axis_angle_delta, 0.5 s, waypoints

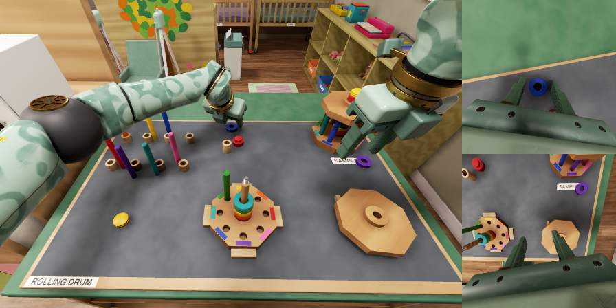R 447 -226 190, 14 3 -99, 21 -98 0, 51. L 722 -2 40, 45 -20 -87, -41 -91 0, 51. Base. Head 0 46. Camera 196 0 440, 69 0 -73, 0 -100 0

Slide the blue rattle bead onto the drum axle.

right position: 0.0 0.0 0.0
left position: 0.0 0.0 -1.5; rotation: 0.14 -0.73 -0.67 0.1
base: 0.0 0.0 0.0
